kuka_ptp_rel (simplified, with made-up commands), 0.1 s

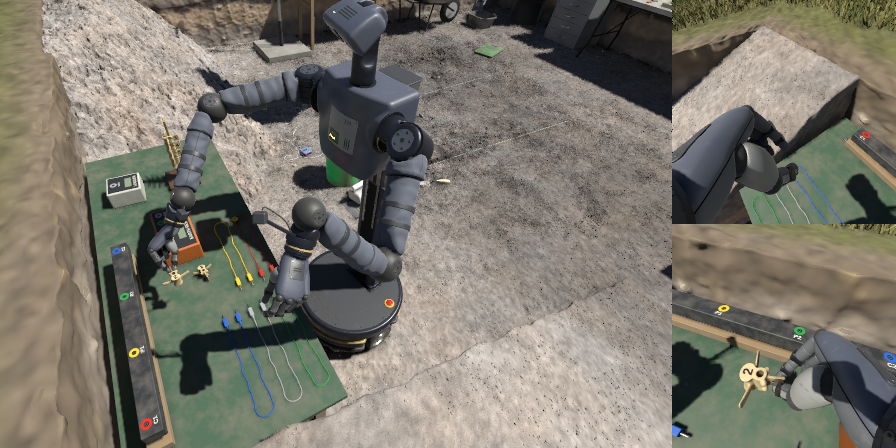R joints 84 24 -121 66 55 -17 99, 713 -103 894, 9 49 -87, 98 -18 0, 0, tips 15 39 124, 16 54 125, 6 45 63, -10 42 56, -22 41 51. L joints 41 27 -9 110 8 -108 78, 609 327 1128, 44 -25 -86, -46 -89 3, 8, tips 15 -30 124, 16 -63 125, 6 -44 74, -10 -40 66, -21 -39 60. Torso joints 760. Base. Camera 781 729 1831, -46 -51 -72, -77 64 4

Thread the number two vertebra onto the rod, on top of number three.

R: PTP_REL {A1 -0.01, A2 0.12, A3 -0.11, A4 -0.08, A5 0.22, A6 0.28, A7 -0.17}
L: PTP_REL {A1 0.18, A2 -0.15, A3 -0.30, A4 0.03, A5 -0.21, A6 -0.18, A7 0.10}
L: GRIP(8.1)
SET_base({forward 0.0, left 0.0, turn_left 0.11})
